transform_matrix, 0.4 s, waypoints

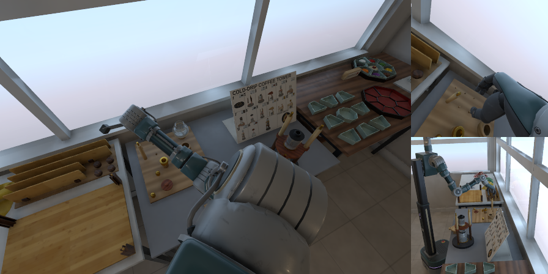R 567 -365 219, -2 -1 -100, 77 -64 -1, 38, tips 15 21 124, 24 73 126, 6 74 125, -10 40 66, -21 39 59. Base. Head -61 53. Camera 89 -70 844, 29 -53 -80, -88 -48 0
matrix: 0.635 0.772 -0.016 0.567 0.772 -0.635 -0.009 -0.365 -0.018 -0.007 -1.000 0.219; gripper: 0.038; thumb: 0.015 0.021 0.124; index: 0.024 0.073 0.126; middle: 0.006 0.074 0.125; ring: -0.010 0.040 0.066; little: -0.021 0.039 0.059
base: 0.000 0.000 0.000
head: -1.070 0.921

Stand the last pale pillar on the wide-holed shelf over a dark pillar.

matrix: 0.632 0.775 -0.007 0.602 0.775 -0.632 -0.005 -0.343 -0.008 -0.002 -1.000 0.186; middle: 0.006 0.073 0.125; little: -0.021 0.038 0.059
head: -1.069 0.921
